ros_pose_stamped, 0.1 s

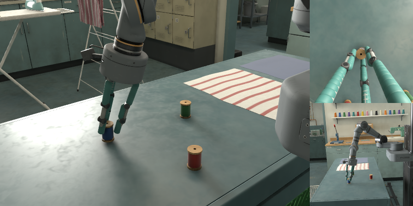R 557 217 42, 20 23 -95, 97 -19 16, 32. Camera -44 506 395, 74 -53 -41, -60 -80 -3
pose: {position: {x: 0.5567, y: 0.2171, z: 0.0423}, orientation: {x: -0.755, y: -0.638, z: -0.150, w: 0.023}}
gripper: {position: 0.0320}

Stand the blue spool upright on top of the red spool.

pose: {position: {x: 0.5573, y: 0.2179, z: 0.0653}, orientation: {x: -0.752, y: -0.641, z: -0.150, w: 0.024}}
gripper: {position: 0.0003}
